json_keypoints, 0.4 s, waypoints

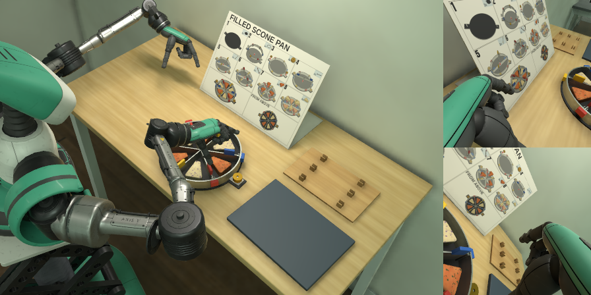R 537 -135 1006, 48 -34 -81, 88 20 44, 71, tips 15 -12 123, 15 103 124, 7 43 74, -10 40 66, -21 39 59. L 616 283 983, -31 -60 -73, -90 44 2, 71, tips 15 12 123, 15 -105 124, 6 -43 74, -10 -40 66, -21 -39 60. Base. Camera 64 -899 2002, 35 57 -75, 86 -51 1
{"right": {"points": [478.9, -94.6, 1103.2, 496.9, -144.6, 986.4, 576.5, -126.2, 1026.1], "thumb": [14.7, -12.5, 122.9], "index": [15.2, 103.4, 124.5], "middle": [6.7, 43.2, 73.6], "ring": [-9.6, 39.9, 65.7], "little": [-21.4, 39.0, 59.3]}, "left": {"points": [652.8, 355.3, 1070.8, 574.5, 302.7, 983.7, 656.7, 263.0, 981.6], "thumb": [14.8, 12.1, 123.0], "index": [14.9, -105.1, 123.6], "middle": [6.5, -43.3, 74.1], "ring": [-9.8, -40.3, 66.2], "little": [-21.0, -38.7, 59.8]}, "base": [0.0, 0.0, 0.000]}

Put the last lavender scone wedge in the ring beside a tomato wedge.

{"right": {"points": [486.5, -190.8, 1129.2, 518.7, -219.1, 1008.2, 592.7, -211.0, 1060.2], "thumb": [14.8, -12.0, 122.9], "index": [15.2, 105.5, 123.7], "middle": [6.7, 43.2, 73.7], "ring": [-9.7, 40.9, 65.0], "little": [-21.2, 39.0, 59.4]}, "left": {"points": [652.8, 355.1, 1071.0, 574.4, 302.6, 984.0, 656.2, 263.0, 981.8], "thumb": [14.9, 11.4, 122.8], "index": [14.9, -105.4, 123.5], "middle": [6.4, -43.5, 73.8], "ring": [-9.9, -40.3, 66.2], "little": [-20.7, -38.6, 59.9]}, "base": [-0.1, 0.4, 0.000]}
